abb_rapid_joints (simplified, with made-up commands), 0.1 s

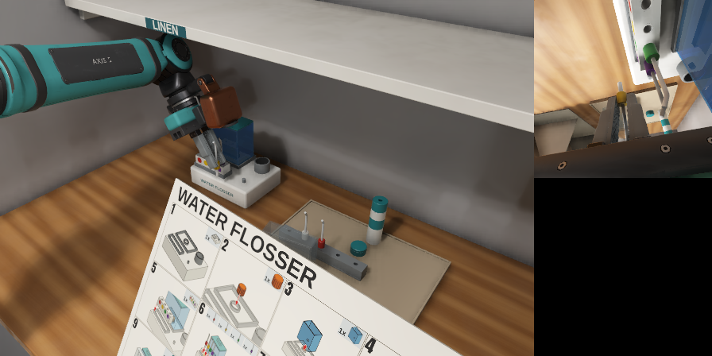R joints -12 0 102 -33 87 108, 639 -5 973, -2 -56 -83, 100 -3 0, 12. Camera 92 -566 1456, 65 51 -56, 62 -79 0
MoveAbsJ [-11.7,0.1,102.4,-33.1,86.8,107.9], v10, fine, tool0;
g_MoveTo 11.8;

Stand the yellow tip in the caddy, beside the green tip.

MoveAbsJ [-16.2,2.3,99.5,-31.0,90.2,112.6], v300, fine, tool0;
g_MoveTo 9.0;
